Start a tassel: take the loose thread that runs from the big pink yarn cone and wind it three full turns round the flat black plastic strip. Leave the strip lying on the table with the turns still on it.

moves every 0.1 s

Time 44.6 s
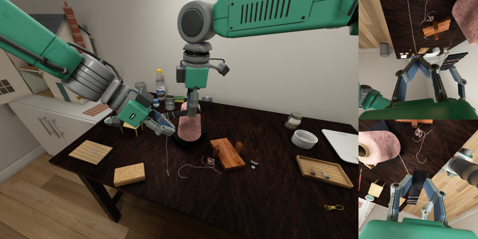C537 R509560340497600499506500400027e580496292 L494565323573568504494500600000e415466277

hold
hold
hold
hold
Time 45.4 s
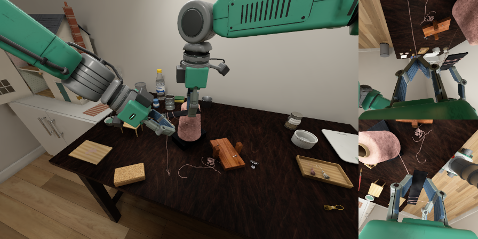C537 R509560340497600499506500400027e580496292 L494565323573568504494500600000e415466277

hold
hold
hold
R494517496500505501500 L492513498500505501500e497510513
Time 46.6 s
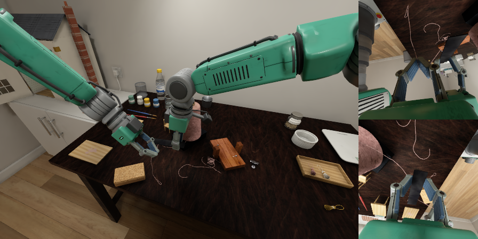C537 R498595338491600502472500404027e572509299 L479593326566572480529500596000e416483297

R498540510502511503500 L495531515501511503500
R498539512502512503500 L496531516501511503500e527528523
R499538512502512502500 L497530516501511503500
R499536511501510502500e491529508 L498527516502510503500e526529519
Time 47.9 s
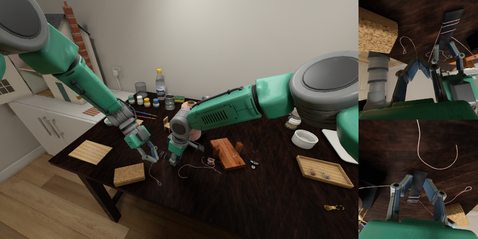C537 R496627346487599507449500414027e565528304 L476615337555576467552500586000e432502310

hold
hold
L501498499500500500530
hold
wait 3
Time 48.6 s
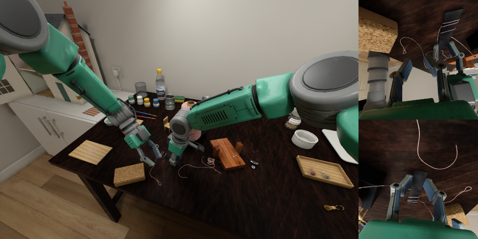C537 R496627346487599507449500414027e565528304 L476614337555576467552500586030e432502310

hold
L500499499500500500507
L495494498501500501500
R501498499500500500511 L487488496502500502507
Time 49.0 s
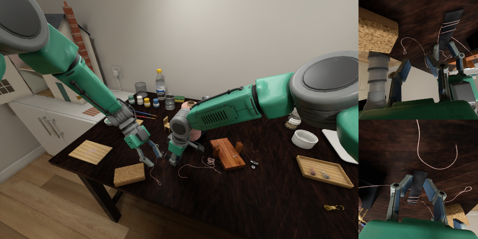C537 R496627346487599507449500414027e565528304 L475614337555577467552500586037e432501310

L480480497503502505500e506481489
L476475499505505507506e516477485
L475471501506507509500e520475482
L475471502506507509500e524478481
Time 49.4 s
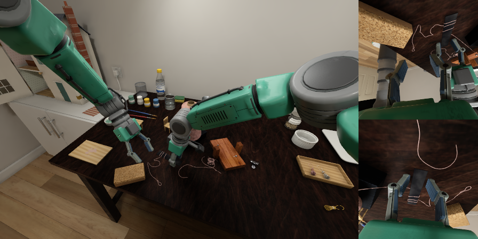C537 R496627346487599507449500414038e565528304 L467607337548582469555499583050e436491303

L481478501504505507500e521487487
hold
R500492499
R500482499500500500504
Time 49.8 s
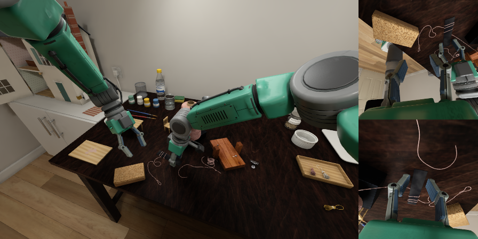C537 R496626346487599507449499414038e565527304 L461600338540587470560500580050e441486299

R501473499
R504470498501500500518
R507467495
R509463493500500500532e515480495 L501498499
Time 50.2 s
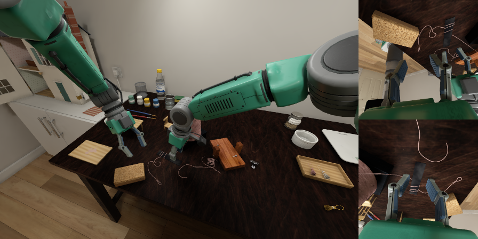C537 R498615346487599508449500414040e567519302 L461600338540587470560500580050e441486299

R511459492e518479494
R512459492e517479493
R509470495
R505487497
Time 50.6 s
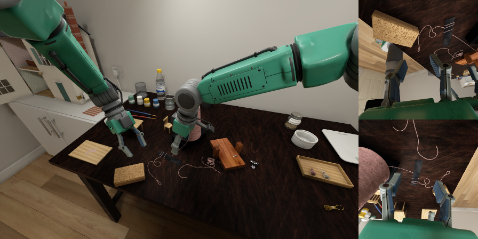C537 R501600343487599508449500414070e574509299 L461600338540587470560500580050e441486299

hold
R500499499
hold
hold
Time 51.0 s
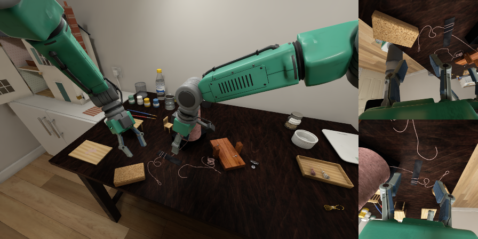C537 R502599343487599507449500414070e574509299 L461600338540587470560500580050e441486299

hold
hold
hold
hold
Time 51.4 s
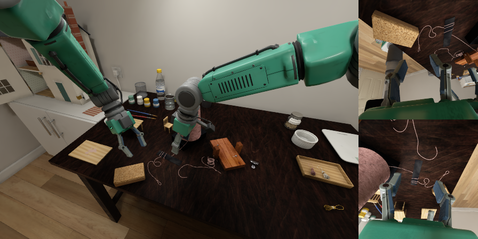C537 R502599343487599507449500414070e574509299 L461600338540587470560500580050e441486299

hold
hold
hold
hold
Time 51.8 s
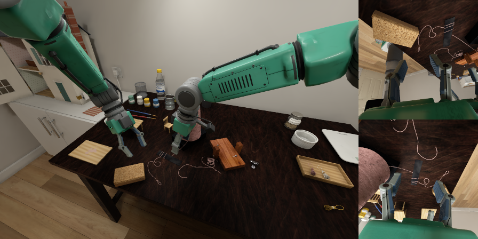C537 R502599343487599507449500414070e574509299 L461600338540587470560500580050e441486299

done
